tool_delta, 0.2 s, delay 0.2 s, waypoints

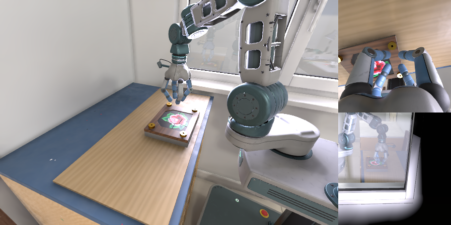R 44 300 634, 0 100 1, 98 0 19, 35, tips 0 -27 157, 27 0 157, 0 27 157, -27 0 157. Base. Camera 393, 2 51 86, 100 -4 0

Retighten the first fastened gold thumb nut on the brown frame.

R471545500500499407503t500499500i502500500m500501500r499500501 B500500500
